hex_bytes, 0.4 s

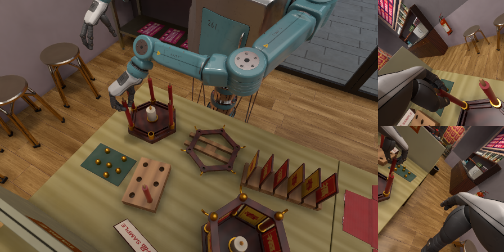R -333 465 770, 0 100 0, -66 0 -75, 96, tips 15 -12 123, 24 105 124, 6 106 125. L -206 540 490, -1 100 -2, 85 2 53, 10, tips 15 -34 124, 24 -61 125, 6 -56 125. Base. Camera 1500, 2 80 60, 100 -3 0

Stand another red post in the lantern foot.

8008008008008008000008008008008008008008008008007FF80989C800800800FFF8197377B67F086F7D67F485C7D5800800800
